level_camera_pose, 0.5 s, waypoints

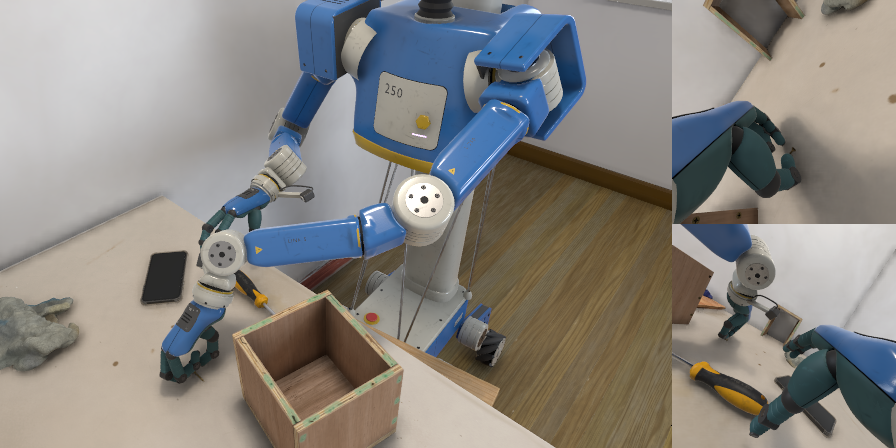R -207 652 791, -23 81 -54, -63 -55 -55, 96, tips 15 -12 123, 23 106 124, 6 106 125. L -234 716 545, 11 99 -9, 67 0 75, 8, tips 17 -31 106, 18 -64 107, 6 -44 74. Base. Camera 1443, 0 59 81, 100 0 0
R448663448477581446437445445096t500500500i500500500m500500500 L442679386511599491567500575008t500500500i500500500m500500500 B500500500

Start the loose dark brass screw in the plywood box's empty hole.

L441682386510599491567500575008i499500500
